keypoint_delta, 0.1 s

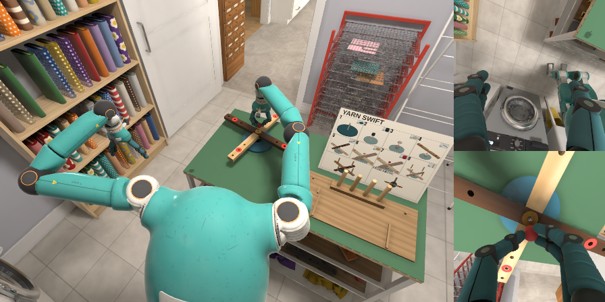R 126 836 910, -1 100 2, -97 -2 25, 12, tips 0 -14 145, 12 14 146, -12 15 146. L -452 745 656, 0 100 0, 98 0 -20, 126, tips 0 75 145, 12 -74 147, -12 -74 147. Base. Camera 955, -4 75 66, 100 5 0

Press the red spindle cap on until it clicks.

R498502493487500500510500494t500518492i500485494m500483493
